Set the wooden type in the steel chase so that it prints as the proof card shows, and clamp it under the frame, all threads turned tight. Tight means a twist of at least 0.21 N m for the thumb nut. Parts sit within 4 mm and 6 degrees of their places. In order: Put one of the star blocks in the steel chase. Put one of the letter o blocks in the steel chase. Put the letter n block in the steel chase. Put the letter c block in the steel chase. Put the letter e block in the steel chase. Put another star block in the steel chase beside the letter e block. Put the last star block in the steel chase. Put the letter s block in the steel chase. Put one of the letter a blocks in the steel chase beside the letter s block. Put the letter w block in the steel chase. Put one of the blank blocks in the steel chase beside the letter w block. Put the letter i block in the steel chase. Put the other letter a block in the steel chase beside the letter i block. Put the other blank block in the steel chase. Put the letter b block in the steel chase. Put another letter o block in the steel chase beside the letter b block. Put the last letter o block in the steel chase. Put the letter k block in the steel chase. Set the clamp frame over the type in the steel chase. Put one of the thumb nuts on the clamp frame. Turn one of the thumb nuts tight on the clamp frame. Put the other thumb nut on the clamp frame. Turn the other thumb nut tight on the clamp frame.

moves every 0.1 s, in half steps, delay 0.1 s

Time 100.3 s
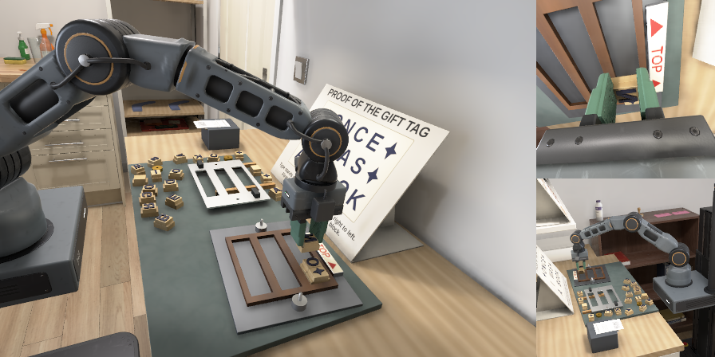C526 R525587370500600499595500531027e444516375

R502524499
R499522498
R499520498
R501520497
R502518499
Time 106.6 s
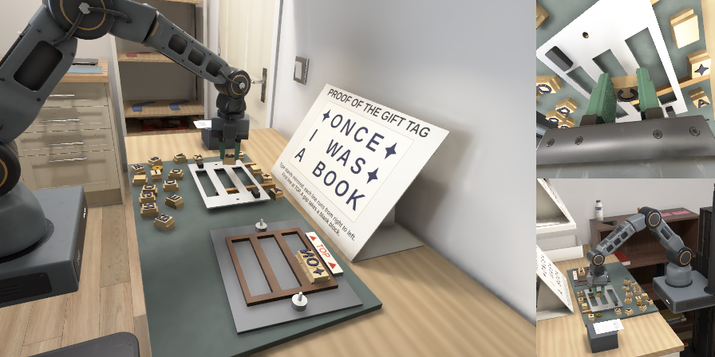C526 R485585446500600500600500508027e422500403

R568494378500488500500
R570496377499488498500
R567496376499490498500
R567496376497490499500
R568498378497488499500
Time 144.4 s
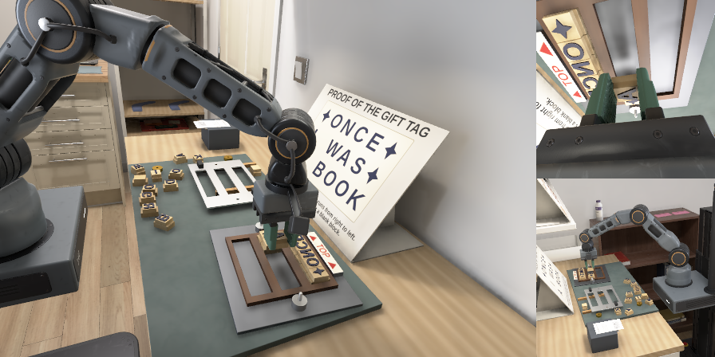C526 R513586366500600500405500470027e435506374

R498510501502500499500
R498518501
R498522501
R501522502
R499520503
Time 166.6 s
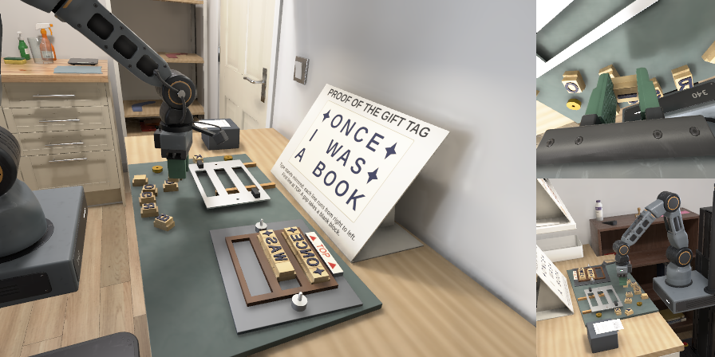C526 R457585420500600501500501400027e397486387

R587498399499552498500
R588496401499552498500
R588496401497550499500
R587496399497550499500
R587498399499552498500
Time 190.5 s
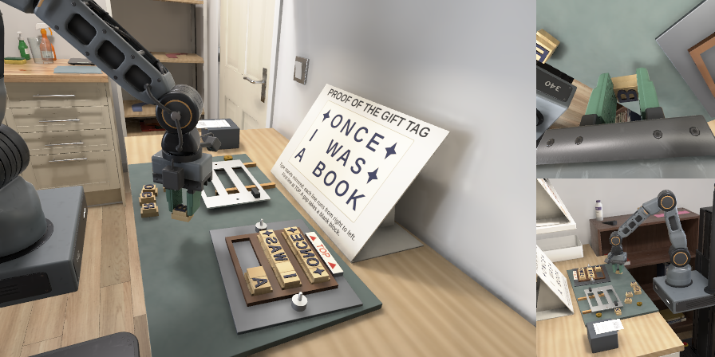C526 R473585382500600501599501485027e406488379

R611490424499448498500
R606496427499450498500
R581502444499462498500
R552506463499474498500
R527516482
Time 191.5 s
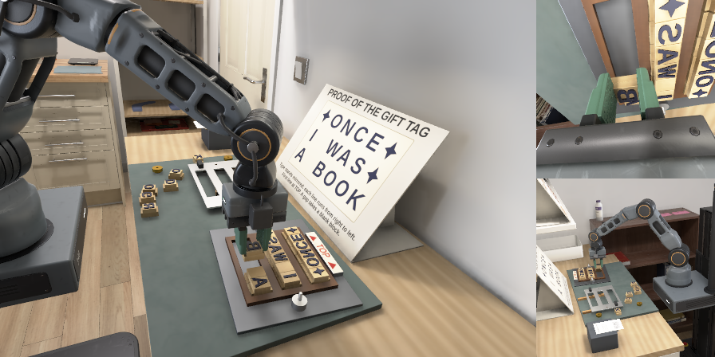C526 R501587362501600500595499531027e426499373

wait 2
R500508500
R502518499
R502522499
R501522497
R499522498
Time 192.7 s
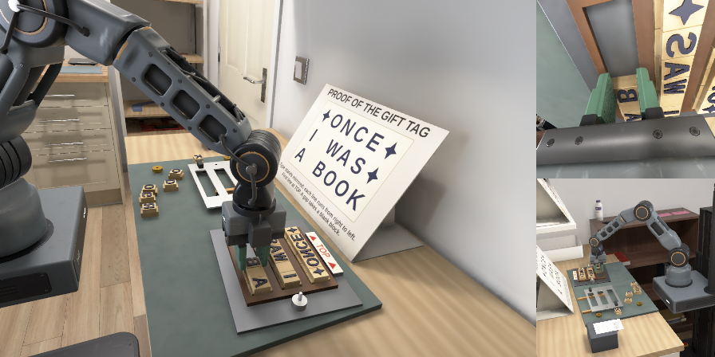C526 R501595362501600500595499531027e429501372

hold
R500496500
R500478500
R498460501
R485464513
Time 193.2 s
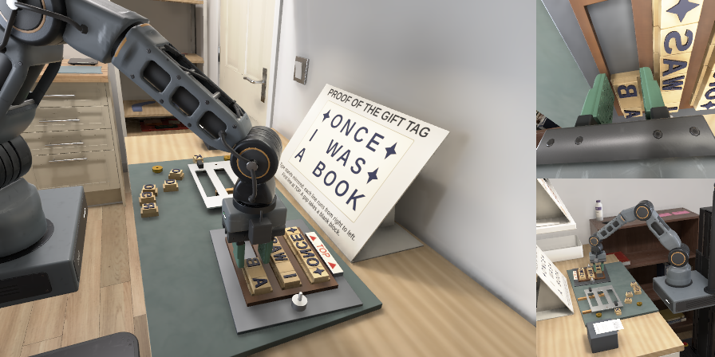C526 R501591362501600500595499530034e427500372

R470480531500502500500
R446488554
R425488574500502500500
R415486584500504500500
R413488585501504502500
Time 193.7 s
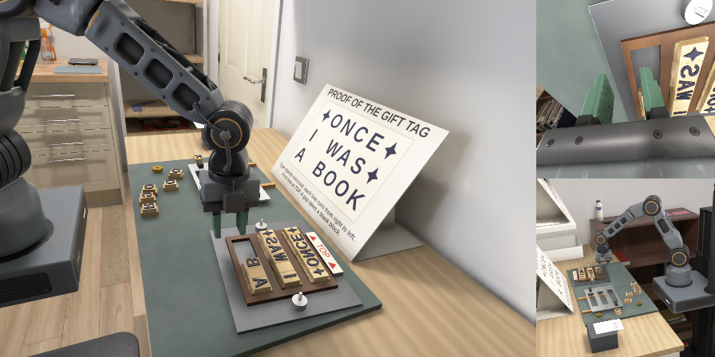C526 R487587375502600500596499529034e417493377

R411492586
R409494587501504502500
R411494586
R411494586501504502500
R412496588
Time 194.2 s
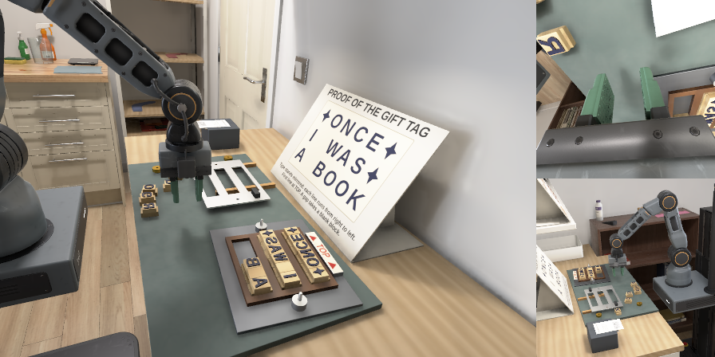C526 R463585398501600500597499526034e398486382

R412500588501502502500
R411500586501504502500
R417502580
R435504563501502502500
R458506543
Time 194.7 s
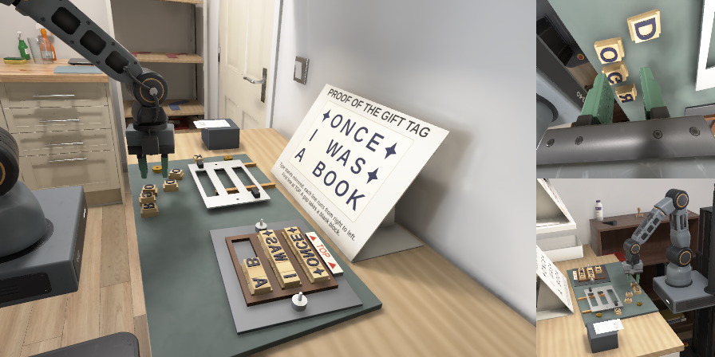C526 R439585422501600499597499523034e385484381

R480514521
R494522506
R501516502
hold
R500500500
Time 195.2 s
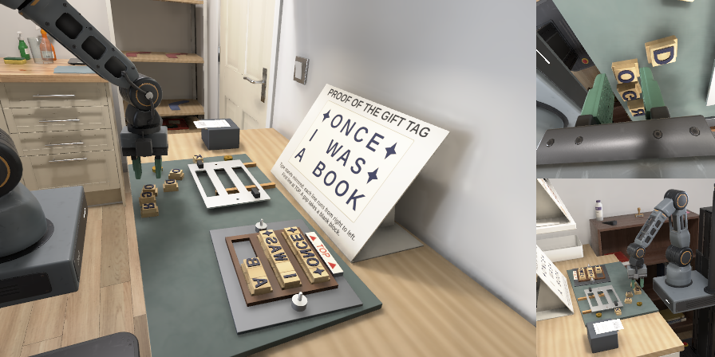C526 R437588425500600500597500523034e387485383

hold
hold
hold
R500512500
R500526500
R500532500
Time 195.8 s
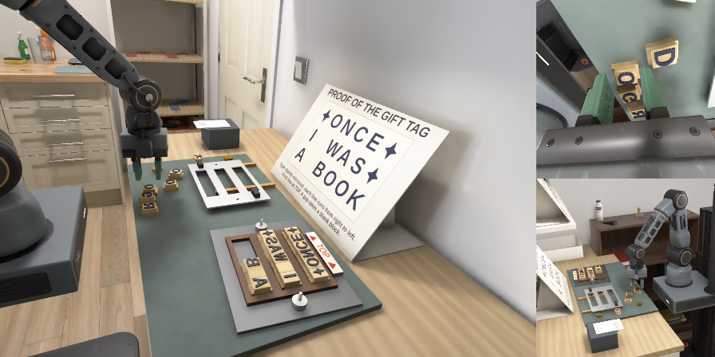C526 R437591424500600500597500523034e388485385

R500530500
R500524500
R500516500501500502484
R500508500
hold
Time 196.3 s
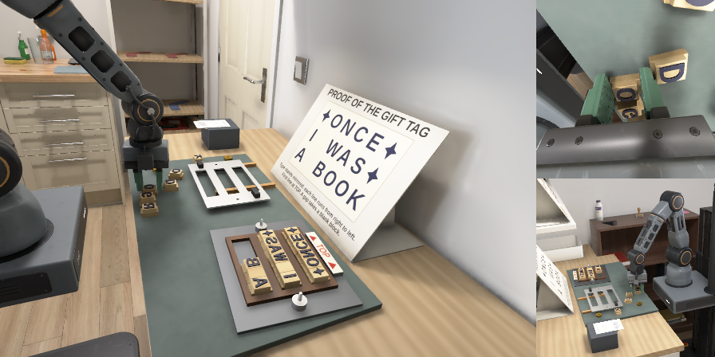C526 R437597425500600500597500523034e392486388

hold
hold
hold
R500496500
R500472500
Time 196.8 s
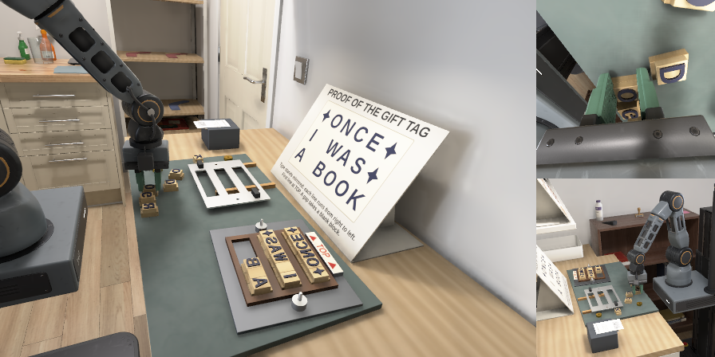C526 R437597425500600500597500523027e392486388

R502446496
R516444484
R535460468
R563480445500498500500
R588494424499496498500
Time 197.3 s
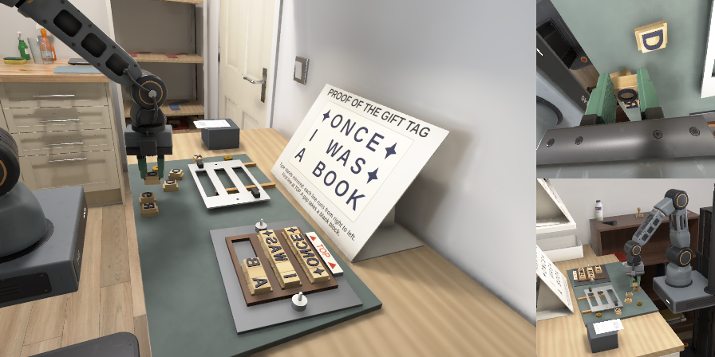C526 R442586420500600501597500523027e386485382

R599500411499496498500
R601498407499496498500
R601496407497496499500
R602494409497496499500
R604496408499496498500
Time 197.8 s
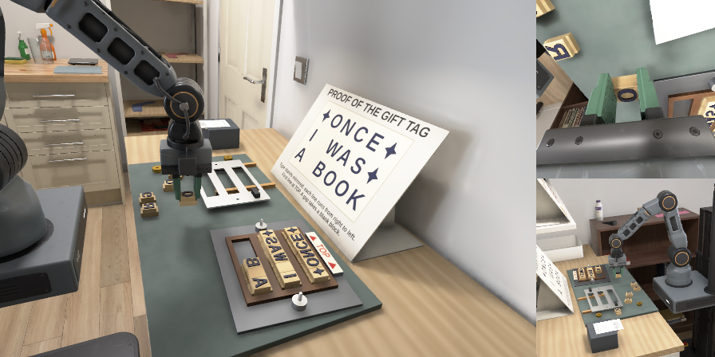C526 R471584393499600501596500527027e402487382

R601498407499496498500
R599500408498496497500
R594500415
R573502435499498498500
R548508456
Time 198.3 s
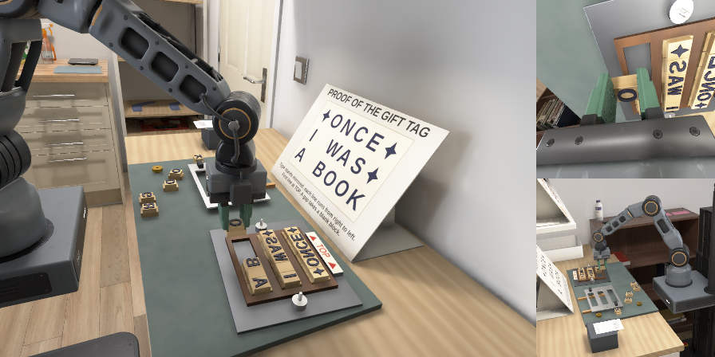C526 R494583372500600501596499529027e418493377

R525516479
R509522495
R500516500
hold
R500500500
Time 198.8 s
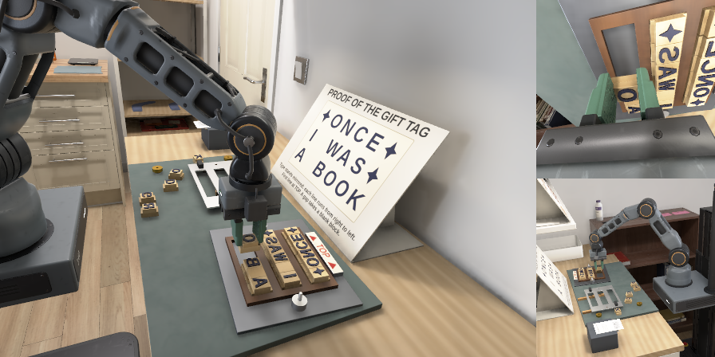C526 R498587368501600500595499530027e424497375

hold
hold
R503508501498498501500
R503516501
R502522499
R499522498
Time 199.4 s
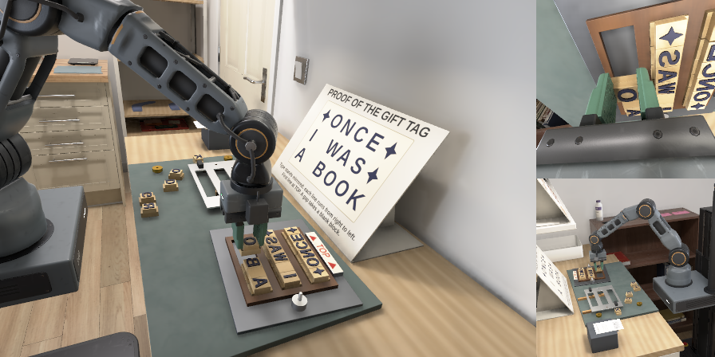C526 R499589368500600499595500531027e425498375

R499520498
R501518497
R501516497
R500516500500500500510
R500510500500500500507
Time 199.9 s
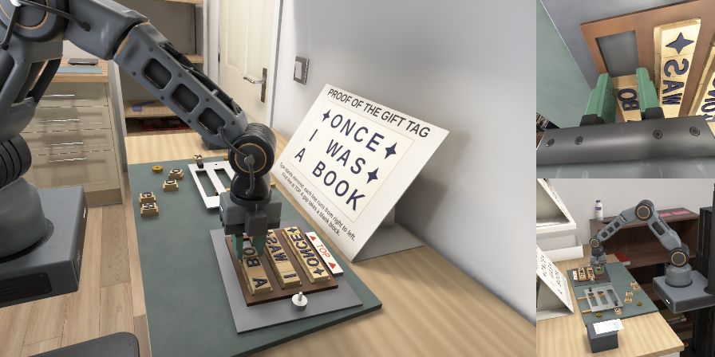C526 R499595367500600500595500531027e428500374

hold
hold
hold
hold
R500496500
R500476500
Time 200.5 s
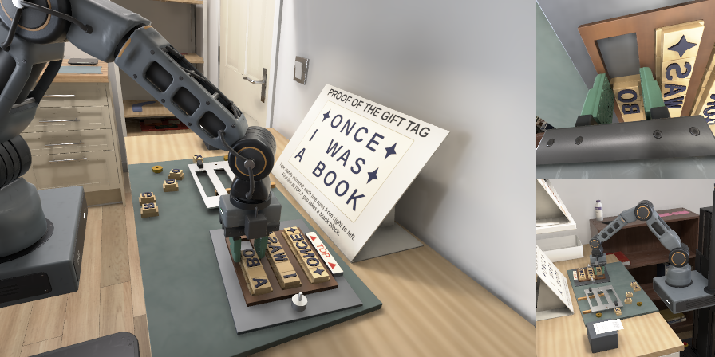C526 R499595367500600500595500531034e428500374

R499458503
R489464518500502500500
R475480537500506500500
R455488565500510500500
R438488589500512500500
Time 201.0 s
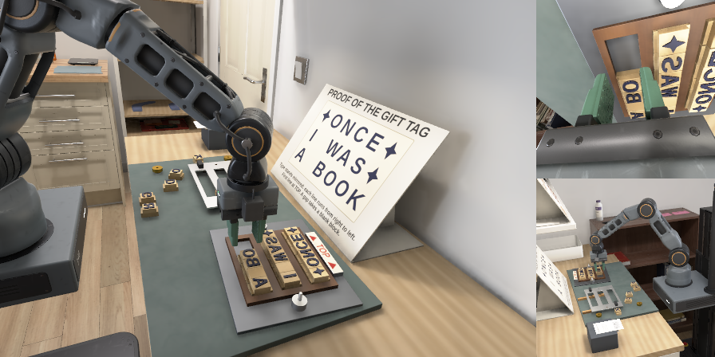C526 R495588373501600499596500528034e421495378

R432488602500514500500
R429490606501514502500
R428492607501514502500
R428494604501514502500
R428494604501516502500
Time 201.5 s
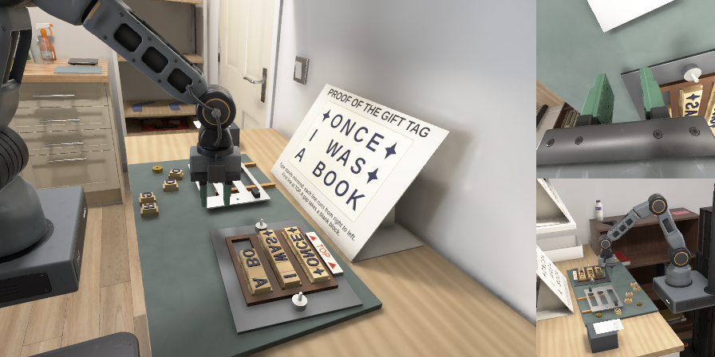C526 R478586398501600499599499517034e409490384

R428496607501516502500
R428498607501514502500
R429500606501514502500
R430500603503514501500
R432502597503514501500
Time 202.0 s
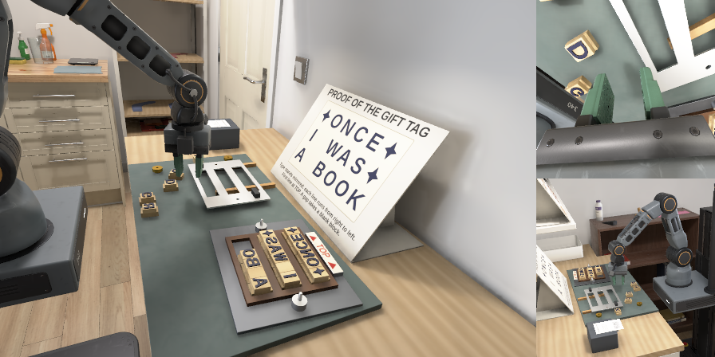C526 R457585429500600499600500501034e399487391

R447504577501510502500
R467508551501506502500
R485516525501504502500
R493522508
R498516501
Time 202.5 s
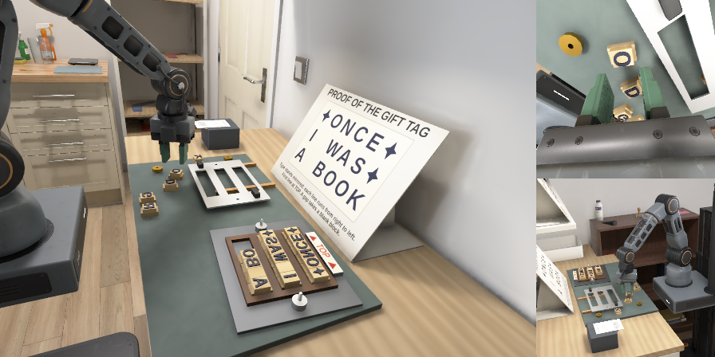C526 R447587443500600500600500494034e399488396

hold
hold
R500512500
R500524500
R500530500
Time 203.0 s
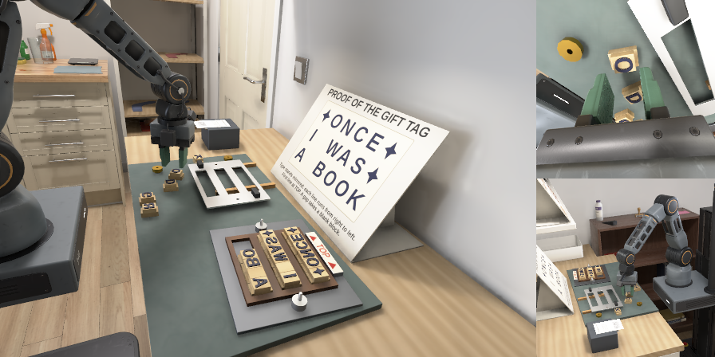C526 R447590444499600500600501494034e400489397

R502528499501498497500
R500524500
R500516500500500500484
R500508500
hold
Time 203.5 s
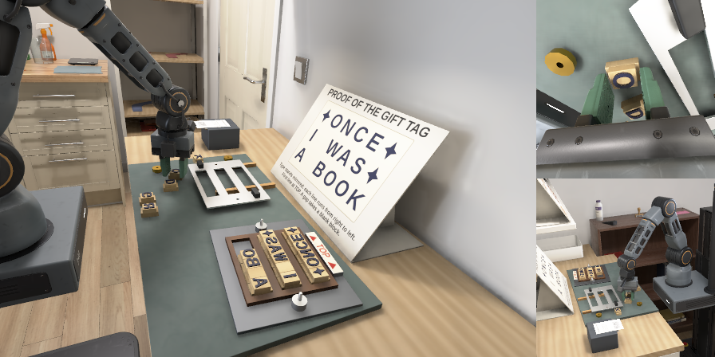C526 R447596444500600500600500495034e402490400

hold
hold
hold
R500496500
R500472500
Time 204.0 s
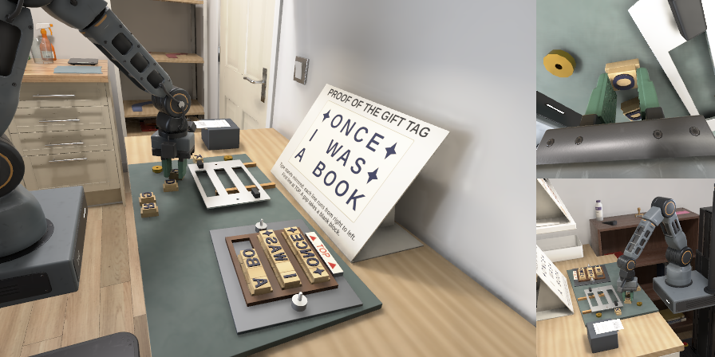C526 R447597444500600500600500495027e403490400

R502446496500502500500
R511444482500518500500
R525460467500538500500
R543480443500568500500
R559492418500594500500
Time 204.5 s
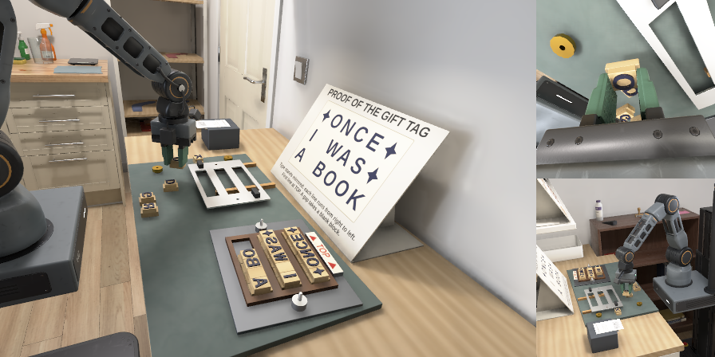C526 R451585438500600500597500475027e398488393

R566500406500606500500
R569500404500610500500
R569498404498610501500
R570496402498610501500
R570496402497610499500
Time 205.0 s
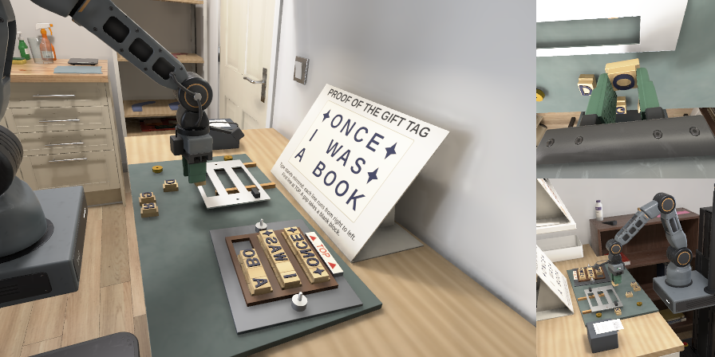C526 R469585413499600501531501405027e405488387

R569496404499610498500
R569496404499612498500
R568498403497610499500
R569500404497608499500
R565502409499604498500
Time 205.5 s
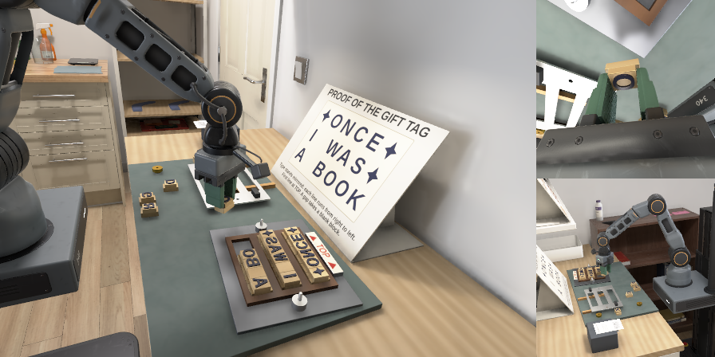C526 R487583387500600500434500425027e416492381

R549504430499580498500
R533506453499552498500
R517514478500526500500
R506520494
R500516500
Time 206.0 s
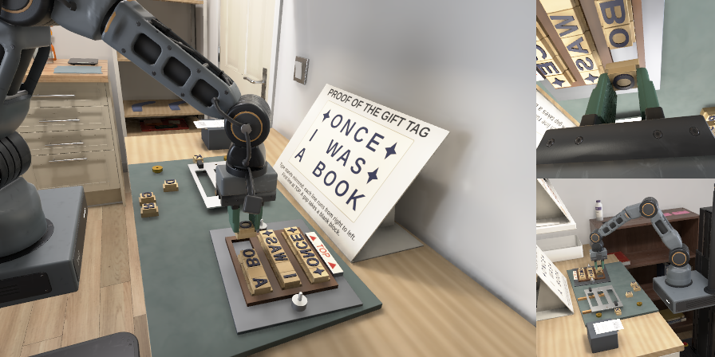C526 R497585374501600500405501469027e422496377

hold
hold
hold
R502510499
R502518496497500499500
R501522497
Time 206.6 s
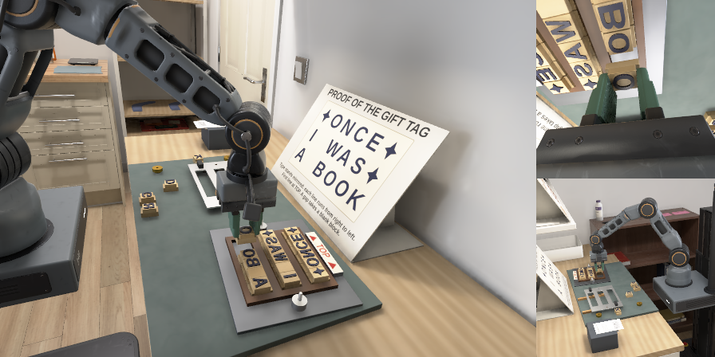C526 R497588374501600500405501469027e423497377

R499522498
R501522497
R501520497
R502516499
R500514500500500500510
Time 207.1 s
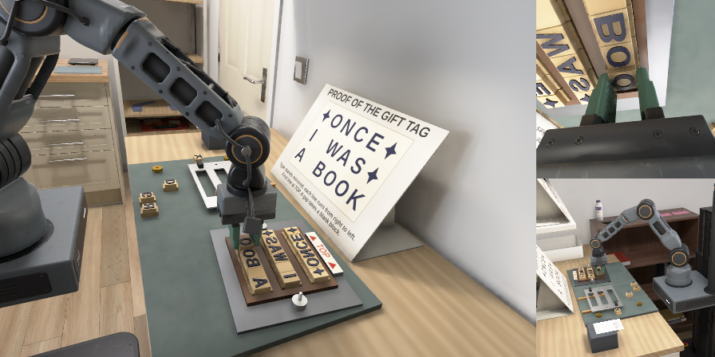C526 R497594373501600499405501469027e426499377

R500508500500500500507
hold
hold
R500498500
R500476500
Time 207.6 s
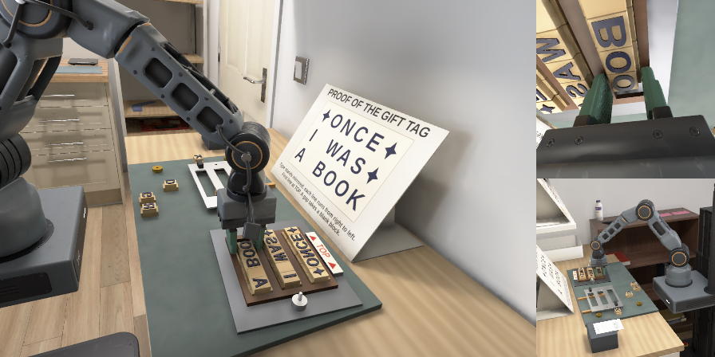C526 R497595373501600499405500469035e427499377

R499458503
R492464518500490500500
R482480541500480500500
R469490574501464502500
R457490601501450502500
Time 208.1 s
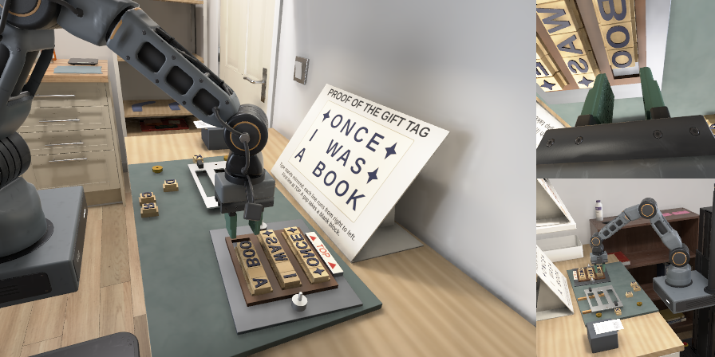C526 R494588379501600499409501459034e421495380

R452490613500442500500
R450490617500440500500
R450492617501442502500
R449494620501442502500
R448494618501440502500
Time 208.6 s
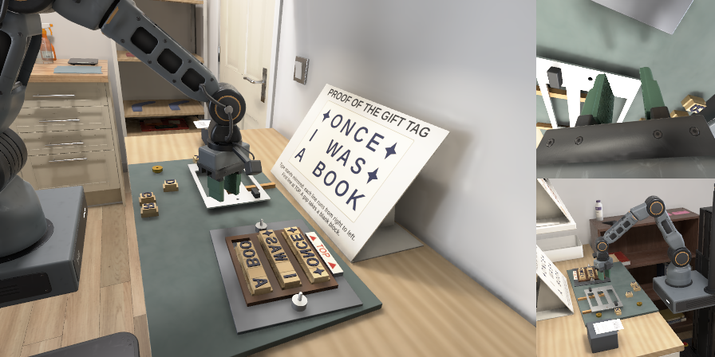C526 R481586410501600499442500418034e412492390

R448494618501440502500
R450496617501442502500
R451498619501442502500
R451500619503440501500
R449502620501440502500
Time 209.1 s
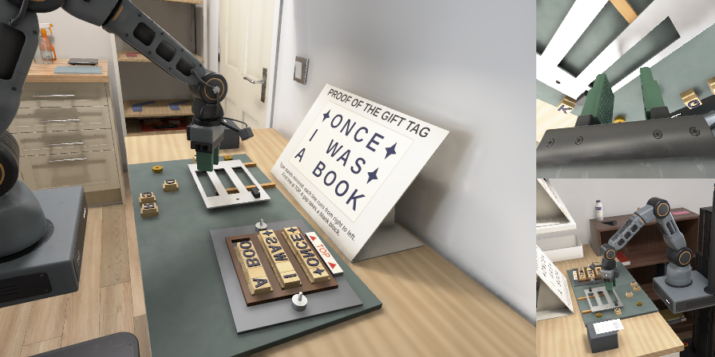C526 R468585442500600499494499400034e409493400

R450502617500442500500
R453502610500444500500
R464504586501458502500
R476506558501472502500
R489514529503486501500
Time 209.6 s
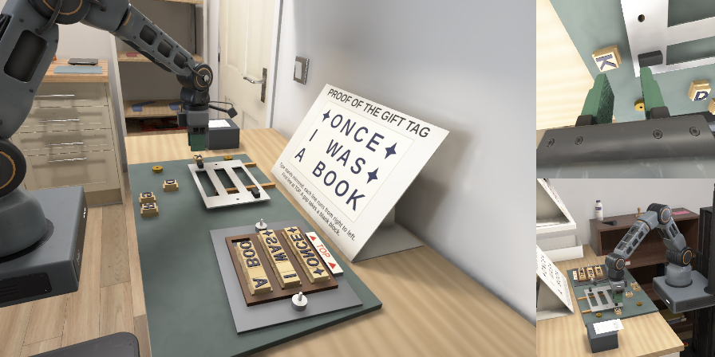C526 R456585469500600499540499408034e408497412

R498522508
R500516500
hold
hold
hold
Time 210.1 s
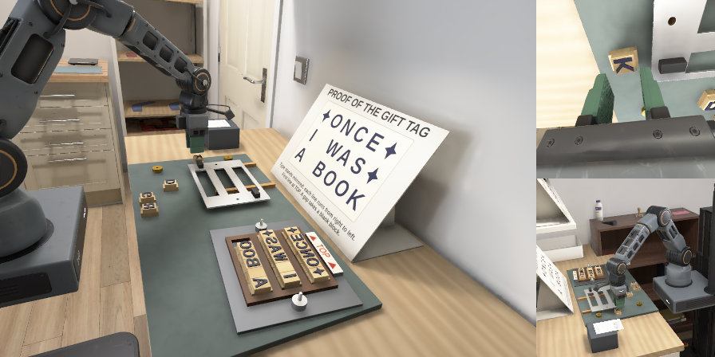C526 R455588471500600500544500410034e409498413

R500512500
R500524500
R500532500
R499530498
R499524498
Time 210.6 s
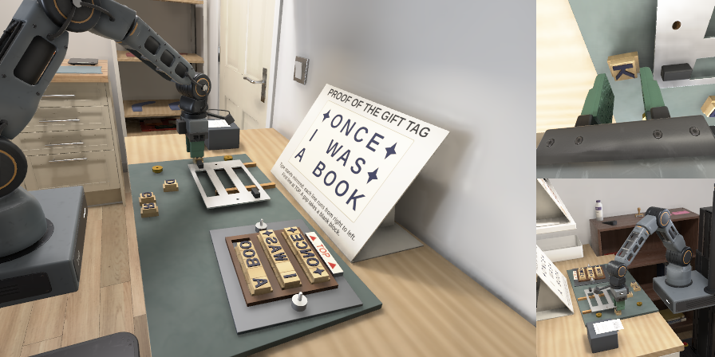C526 R455593471500600500544500410034e410499415

R500516500500500500484
hold
hold
hold
hold
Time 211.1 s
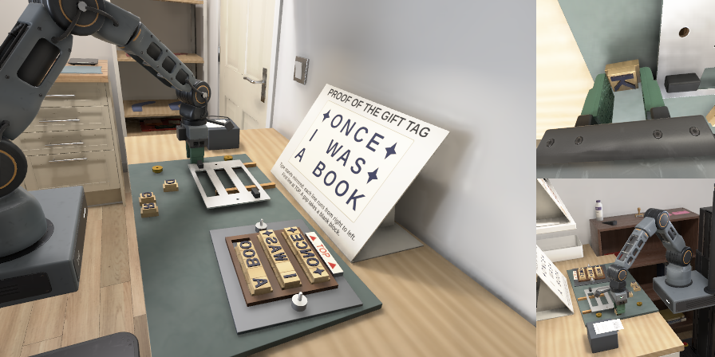C526 R455597471500600500544500410032e411501416

hold
R500496500
R500472500
R502446496500502500500
R509444479500510500500
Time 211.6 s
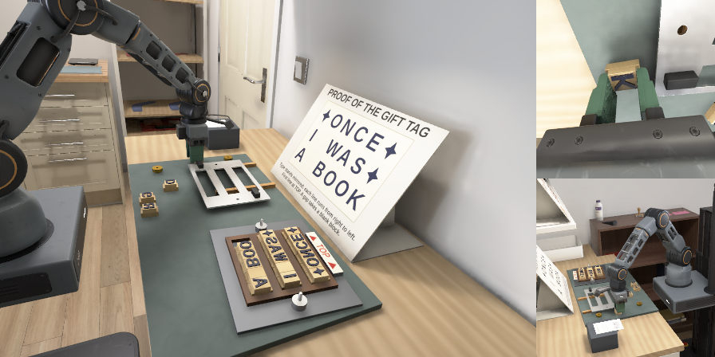C526 R455592471500600500543500410027e409499414

R521460456500522500500
R536478422500542500500
R549492393500558500500
R554498378500566500500
R554500374498568501500
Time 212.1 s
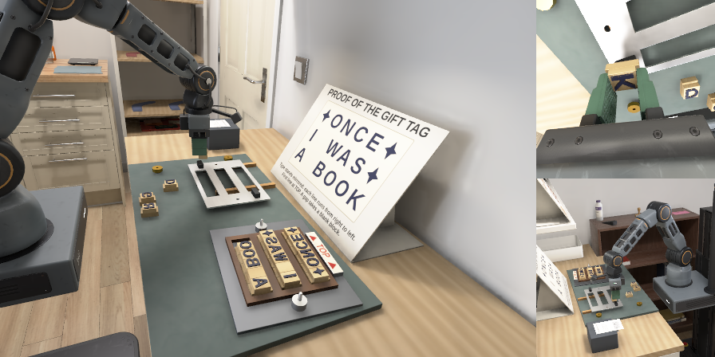C526 R462585455500600501515501401027e409494404

R554498374497568499500
R558496372499568498500
R556494373499566498500
R556494373497568499500
R558496372497568499500
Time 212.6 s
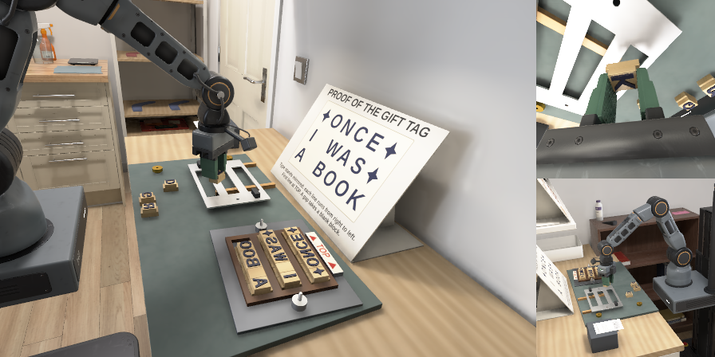C526 R478584418500600501448501414027e411491389

R559498374500568500500
R557500375500568500500
R552502382497564499500
R541502407497548499500
R527506438497532499500
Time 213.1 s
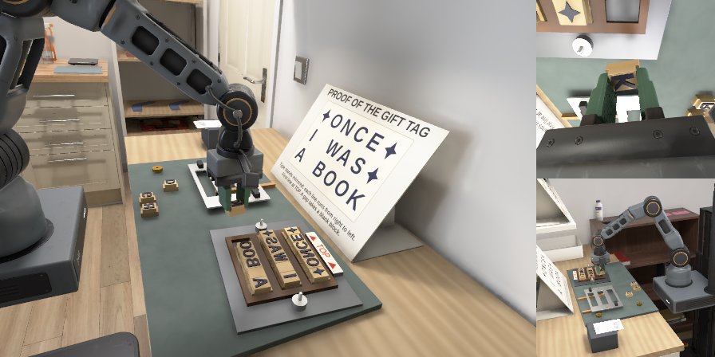C526 R493584385500600500408500460027e419494380

R513514471497516499500
R505522493
R502516499500500500500
R500506500
hold
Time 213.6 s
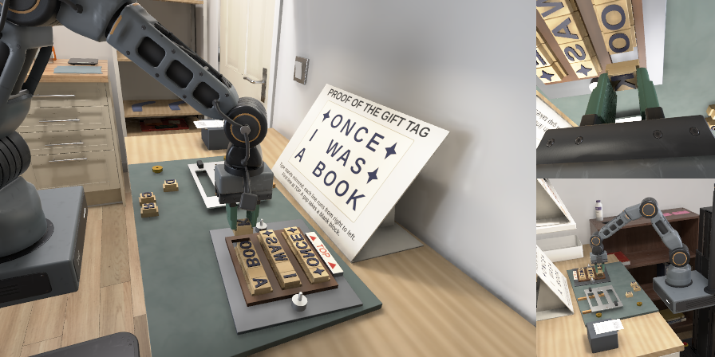C526 R495587379500600499405500469027e422496379

hold
R500508500
R500518500
R500522500
R502522499
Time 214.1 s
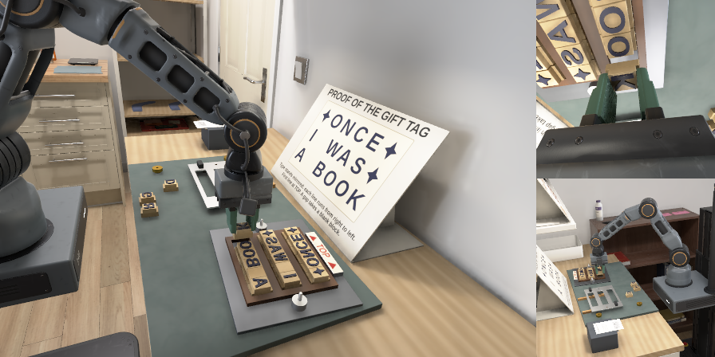C526 R495589379500600499405500469027e423496379

R502520499
R501520497
R501516497
R499514498500500500510
R500512500500500500507
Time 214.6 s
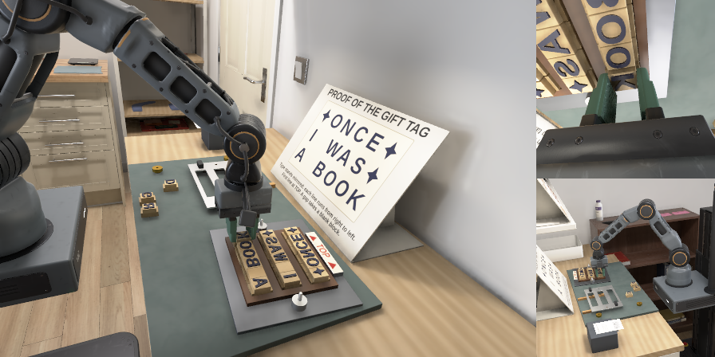C526 R495595379500600499405500469027e425498379

hold
hold
hold
hold
R500496500
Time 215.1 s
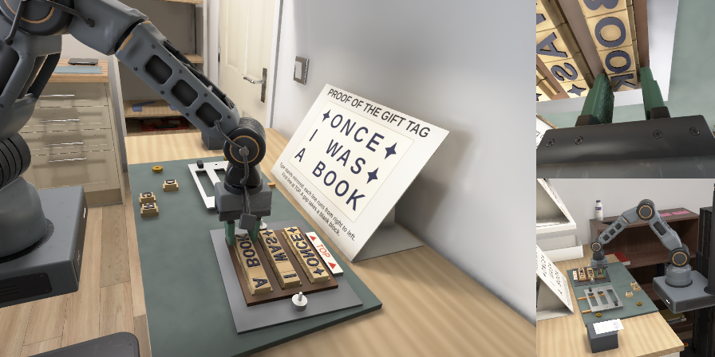C526 R495595379501600499405500469034e426498379

R500476500
R499458503
R491464521
R482482545
R466488582500498500500
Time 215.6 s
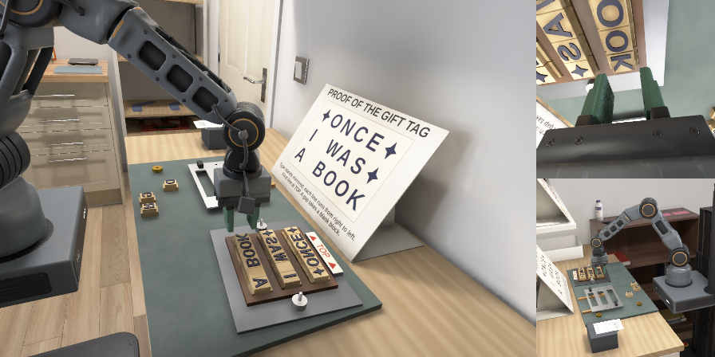C526 R493588384501600499405500469034e421495381

R453486610500496500500
R445484624500496500500
R443486630501496502500
R443488630503496501500
R445490629503496501500
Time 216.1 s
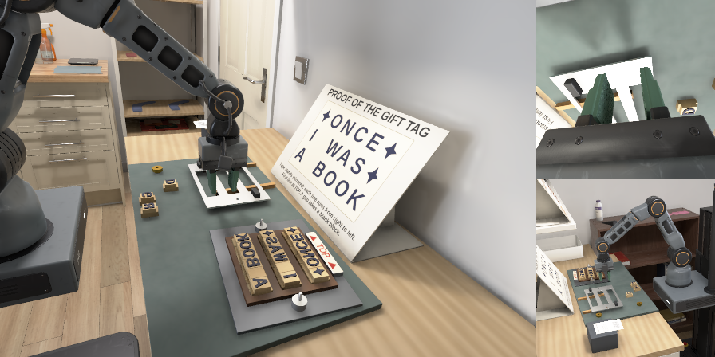C526 R479585416501600500406501466034e412491390

R444492632
R446494631500496500500
R445496629
R447496621503496501500
R460498595
